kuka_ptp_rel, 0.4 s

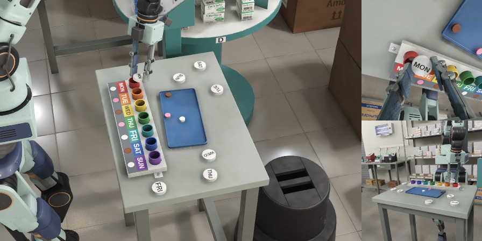R joints -31 41 -10 100 1 55 -18, 436 149 78, -21 -19 -96, 63 -78 1, 39. Torso joints 421. Camera 226 -1313 1329, 16 69 -71, 97 -24 -1

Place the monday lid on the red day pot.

PTP_REL {A1 -2.39, A2 0.90, A3 0.63, A4 -0.32, A5 -0.92, A6 0.09, A7 1.28}
GRIP(31.0)
